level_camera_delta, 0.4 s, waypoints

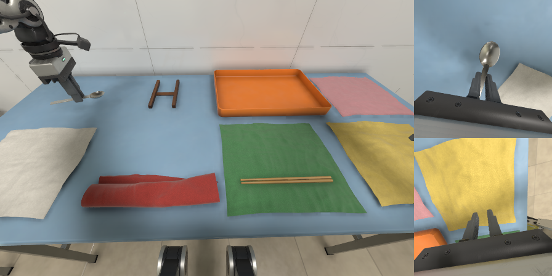R 454 252 213, 0 100 0, 3 0 -100, 20. L -394 281 417, 0 100 0, 26 0 -97, 11. Base. Head 0 49. Camera 344, 0 75 66, 100 0 0

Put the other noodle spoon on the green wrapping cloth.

L641481430499504499497 E500500
